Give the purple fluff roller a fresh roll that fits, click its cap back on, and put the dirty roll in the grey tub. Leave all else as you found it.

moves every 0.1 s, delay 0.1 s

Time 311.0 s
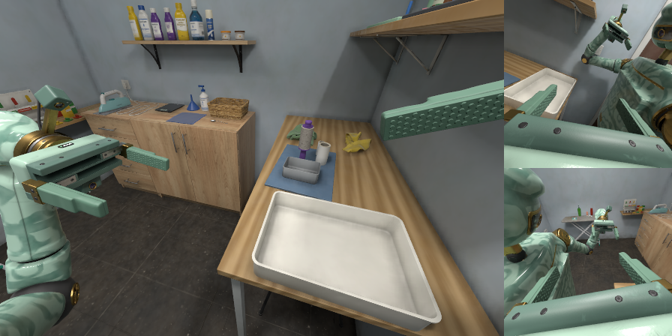C534 R522515269407532517514487598110e602562274 L460540303596518477480486403110e405597286

hold
B500501499
B499504495
B499508490
B498512484
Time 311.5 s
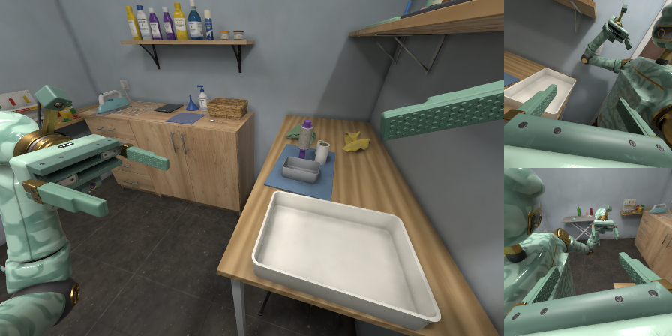C534 R522515269407532517514487598110e602562274 L460540303596518477480486403110e405597286

L499500500 B498516479
B497520474
B496524470
R499499499 B496527465
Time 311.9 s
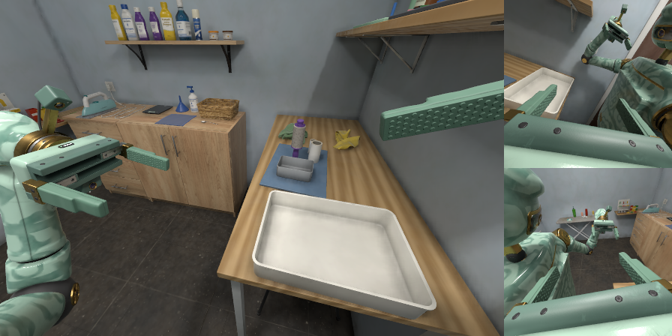C534 R522515269407532517514487598110e602562275 L460540303596518477480486403110e406597285

B496531460
B495535456
B495539451
B495540448
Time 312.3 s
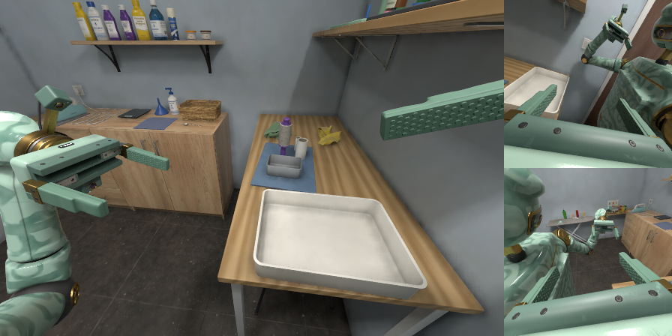C534 R522515269407532517514487598110e602562275 L460540303596518477480486403110e406597285

B495543445
B494546442
B494549438
B494551435
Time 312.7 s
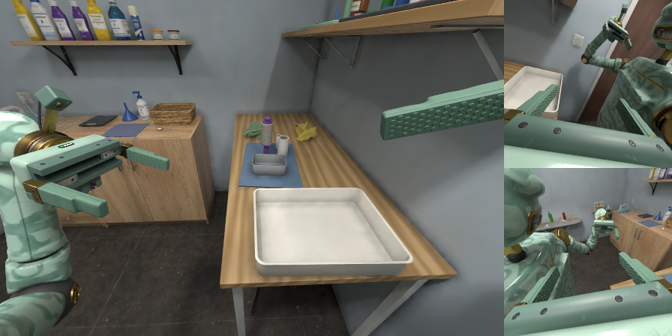C534 R522515269407532517514487598110e603562276 L460540303596518477480486403110e406597284

B494553432
B494554430
B494556429
B494558427
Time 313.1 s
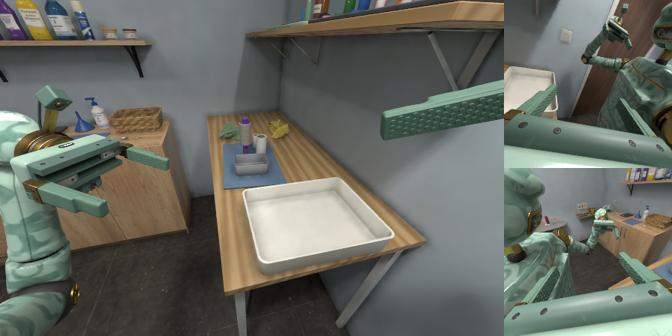C534 R522515269407532517514487598110e603562276 L460540303596518477480486403110e406597284

B494558427
B494558426
B494557427
B494558426
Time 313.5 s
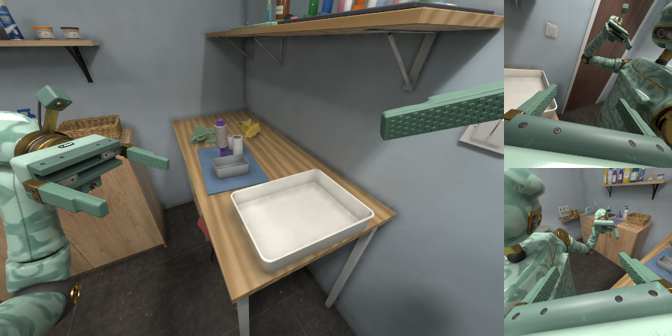C534 R522515269407532517514487598110e603562277 L460540303596518477480486403110e406597284

B494557427
R500500500 B494557427
B494555429
B494554431
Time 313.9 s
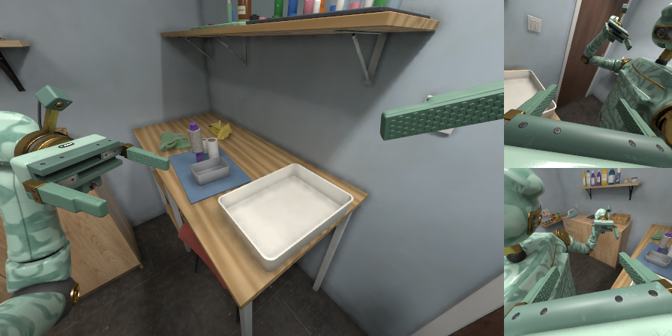C534 R522515269407532517514487598110e603562276 L460540303596518477479486403110e407597284

B494553433
B494550436
B495548438
B495546442
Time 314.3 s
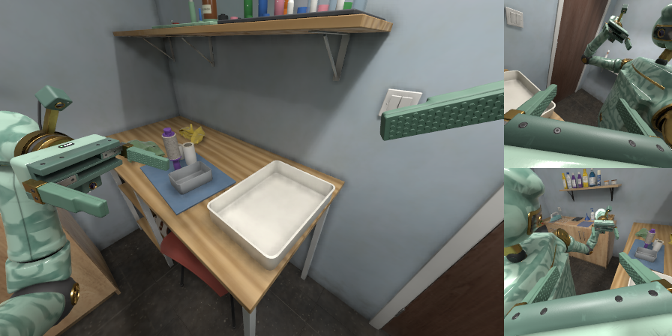C534 R522515269407532517514487598110e603562276 L460540303596518477479486403110e407597284

B495544445
B495540449
B495537452
B495534456
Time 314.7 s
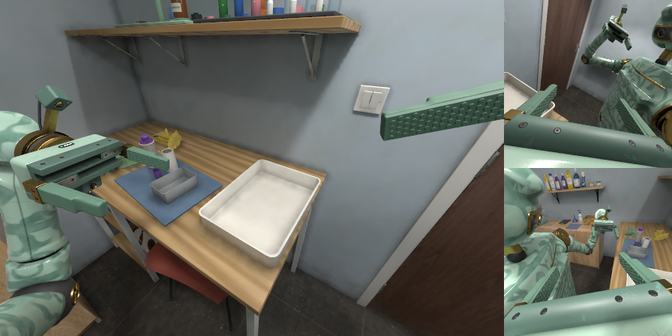C534 R522515269407532517514487598110e603562276 L460540303596518477479486403110e406597285

B495531461
B496527466
B497523470
B498519475
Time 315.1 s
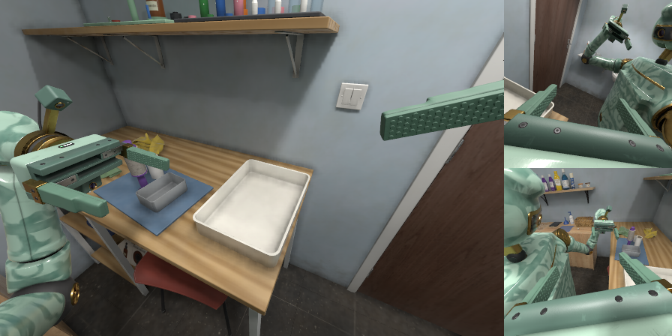C534 R522515269407532517514487598110e603562275 L460540303596518477480486403110e406597285

B498515480
B498512485
B498507491
B499504496
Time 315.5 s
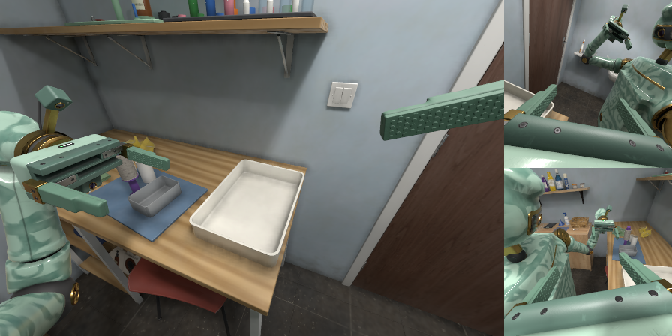C534 R522515269407532517514487598110e602562274 L460540303596518477480486403110e406597286

B500503499
B501508500
B502515500
B503522500
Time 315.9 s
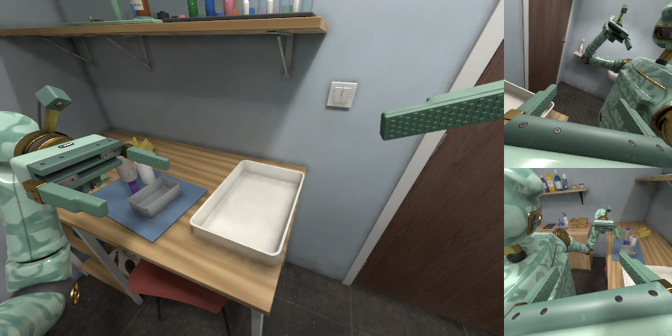C534 R522515269407532517514487598110e602562274 L460540303596519477480486403110e405597286

B503527500
B504534500
B504540500
B505545500
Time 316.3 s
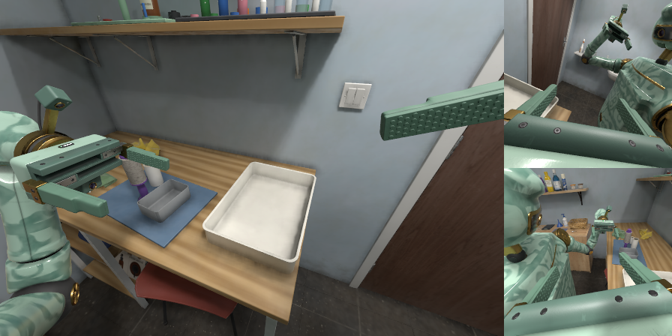C534 R522515269407532517514487598110e603562273 L460540303596518477480486403110e407597286

L498500500 B506549500
B506553500
B506557500
B507560500
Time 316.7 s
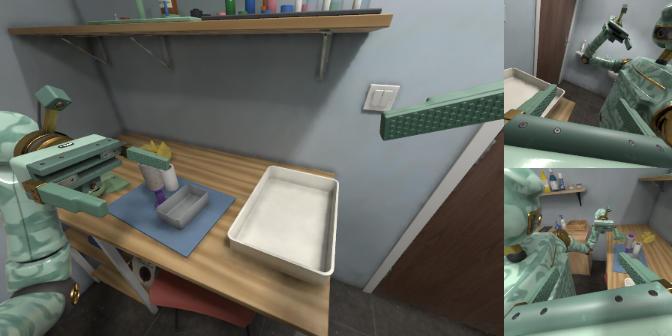C534 R522515269407532517514487598110e604562273 L460540303596518477480486403110e408597285

B507562500
B507564500
B508566500
B508566500
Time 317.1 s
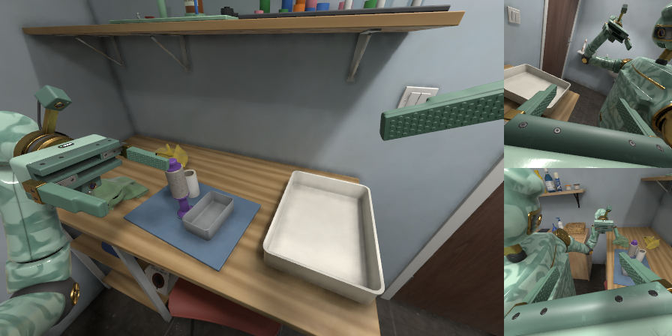C534 R522515269407532517514487598110e605562273 L460540303596518477480486403110e408597285

B508566500
B507564500
B507562500
B507559500
